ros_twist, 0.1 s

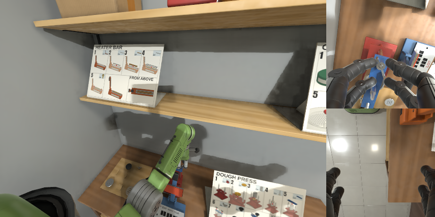R 219 -583 233, 0 0 -100, 100 3 0, 126, tips 18 -74 147, 18 74 147, -18 74 147, -18 -74 147. L 540 55 255, 0 0 -100, -96 -26 0, 13, tips 18 15 146, 18 -14 146, -18 -14 147, -18 14 146. Base. Camera 119 27 873, 82 28 -49, 32 -95 0

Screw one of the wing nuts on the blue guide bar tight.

right_twist: {linear: {x: 0.000, y: 0.000, z: 0.000}, angular: {x: 0.00, y: 0.00, z: 0.00}}
right_gripper: {position: 0.126}
right_thumb: {thumb_x: 0.000, thumb_y: 0.000, thumb_z: 0.000}
right_index: {index_x: 0.000, index_y: 0.000, index_z: 0.000}
right_middle: {middle_x: 0.000, middle_y: 0.000, middle_z: 0.000}
right_ring: {ring_x: 0.000, ring_y: 0.000, ring_z: 0.000}
left_twist: {linear: {x: 0.000, y: 0.007, z: -0.073}, angular: {x: 0.04, y: 0.01, z: 0.77}}
left_gripper: {position: 0.013}
left_thumb: {thumb_x: 0.000, thumb_y: 0.000, thumb_z: 0.000}
left_index: {index_x: 0.000, index_y: 0.000, index_z: 0.000}
left_middle: {middle_x: 0.000, middle_y: 0.000, middle_z: 0.000}
left_ring: {ring_x: 0.000, ring_y: 0.000, ring_z: 0.000}
cmd_vel: {linear: {x: 0.000, y: 0.000}, angular: {z: 0.00}}
